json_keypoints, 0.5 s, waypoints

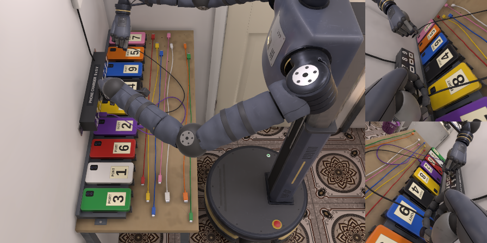R 635 -280 120, 11 5 -99, -1 100 5, 0, tips 18 41 107, 19 53 108, 7 45 62, -10 44 56, -22 42 51. L 653 -11 114, 28 0 -96, -16 99 -5, 0, tips 18 -41 107, 19 -53 108, 7 -45 62, -10 -44 56, -22 -42 51. Base. Camera 368 805 1144, 2 -58 -82, -100 -3 0
{"right": {"points": [621.6, -286.7, 239.4, 634.9, -290.3, 119.7, 634.6, -270.3, 120.8], "thumb": [17.5, 40.5, 107.2], "index": [18.8, 53.2, 108.5], "middle": [6.5, 45.2, 62.3], "ring": [-10.0, 43.7, 55.9], "little": [-21.9, 42.1, 50.9]}, "left": {"points": [620.0, -11.2, 229.5, 651.9, -1.3, 113.8, 655.0, -21.1, 114.7], "thumb": [18.0, -41.3, 107.0], "index": [19.2, -53.1, 108.1], "middle": [6.6, -45.2, 62.4], "ring": [-10.2, -43.8, 56.1], "little": [-22.5, -42.4, 51.0]}, "base": [0.0, 0.0, 0.000]}

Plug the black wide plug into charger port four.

{"right": {"points": [622.1, -286.6, 239.2, 635.2, -290.1, 119.5, 635.0, -270.2, 120.6], "thumb": [18.6, 51.5, 100.2], "index": [21.4, 43.2, 101.5], "middle": [6.5, 45.3, 62.9], "ring": [-10.0, 43.7, 55.8], "little": [-21.5, 42.1, 51.0]}, "left": {"points": [613.3, -7.7, 228.7, 647.8, 2.4, 113.8, 650.9, -17.4, 114.7], "thumb": [19.0, -54.3, 98.2], "index": [21.2, -40.2, 100.3], "middle": [6.6, -45.2, 61.4], "ring": [-10.7, -43.5, 55.2], "little": [-21.5, -41.7, 50.4]}, "base": [0.1, 0.0, 0.000]}
